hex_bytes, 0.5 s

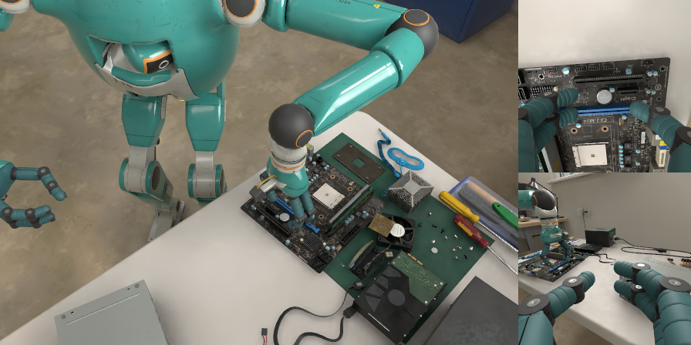R -343 654 436, 94 9 -32, -32 0 -95, 20, tips 0 -19 146, 12 18 146, -12 18 147. L 52 789 516, 0 100 -1, -63 1 78, 54, tips 0 36 143, 12 -36 144, -12 -36 144. Camera 835, 0 79 61, 100 0 0

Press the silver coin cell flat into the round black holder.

800800800800800800D708008008008008008008008008008008008008008008000048008D97D28007447DD80073D7E3
